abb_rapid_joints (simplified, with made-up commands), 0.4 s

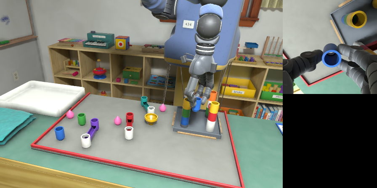R joints 113 8 -109 106 -69 17 27, 656 130 195, 0 0 -100, -94 34 0, 22, tips 0 -23 176, 15 22 178, -15 22 178. Torso joints 632. Base. Camera 1354 229 548, -81 -38 -44, -44 90 3
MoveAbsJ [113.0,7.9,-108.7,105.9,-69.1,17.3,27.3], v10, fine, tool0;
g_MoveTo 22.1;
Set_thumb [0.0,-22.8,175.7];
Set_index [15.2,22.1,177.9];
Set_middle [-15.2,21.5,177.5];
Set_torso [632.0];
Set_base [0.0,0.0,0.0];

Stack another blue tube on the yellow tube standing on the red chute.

MoveAbsJ [115.1,3.9,-103.3,110.4,-70.1,19.9,36.9], v300, fine, tool0;
g_MoveTo 7.3;
Set_thumb [0.0,0.7,165.9];
Set_index [15.2,2.1,170.8];
Set_middle [-15.2,3.6,170.6];
